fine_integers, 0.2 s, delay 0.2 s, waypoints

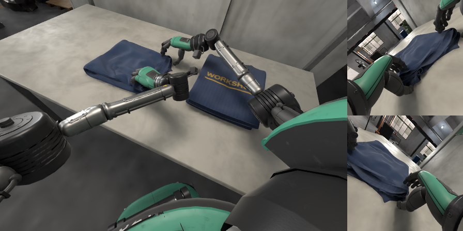R 682 -291 37, 32 27 -91, 69 58 42, 57, tips 15 11 124, 21 83 125, 4 83 125, -13 83 122, -28 85 109. L 545 -131 35, 38 16 -91, -85 -33 -41, 57, tips 15 -11 124, 21 -83 125, 4 -83 126, -12 -84 122, -28 -85 110. Base. Head -25 48. Camera 142 -34 442, 47 -28 -83, -42 -91 7
68165,-29105,3655,12236,26337,5821,5693,1494,1082,12418,2112,8265,12548,401,8285,12535,-1284,8302,12170,-2775,8543,10908,54539,-13127,3505,-22839,15626,-3311,5723,1508,-1057,12423,2120,-8301,12548,401,-8260,12552,-1244,-8378,12194,-2755,-8548,10956,0,0,0,-4376,8363

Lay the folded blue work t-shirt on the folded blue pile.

68117,-29087,3185,12245,26358,5693,5624,1497,1059,12417,2106,8176,12544,406,8280,12536,-1281,8251,12171,-2775,8539,10910,54511,-13123,3049,-22837,15632,-3312,5734,1525,-1020,12422,2116,-8319,12549,405,-8201,12549,-1240,-8397,12195,-2732,-8421,10953,45,40,3,-4372,8363
